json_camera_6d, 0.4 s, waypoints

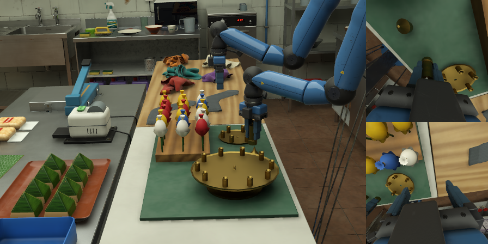R 155 -164 2041, 4 94 34, 2 -34 94, 94. L 260 48 1788, 4 94 34, -71 -21 67, 27. Base. Camera 738, -4 -94 -34
{"right": {"position": [0.155, -0.164, 2.041], "rotation": [-0.999, 0.030, 0.030, 0.019, -0.337, 0.941], "gripper": 0.094}, "left": {"position": [0.260, 0.048, 1.788], "rotation": [-0.700, 0.268, -0.662, -0.713, -0.211, 0.669], "gripper": 0.027}, "base": [0.000, 0.000, 0.000]}

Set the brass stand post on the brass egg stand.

{"right": {"position": [0.155, -0.165, 2.041], "rotation": [-0.999, 0.029, 0.030, 0.018, -0.338, 0.941], "gripper": 0.094}, "left": {"position": [0.234, 0.012, 1.704], "rotation": [-0.280, 0.346, -0.895, -0.960, -0.078, 0.270], "gripper": 0.000}, "base": [0.000, 0.000, 0.000]}
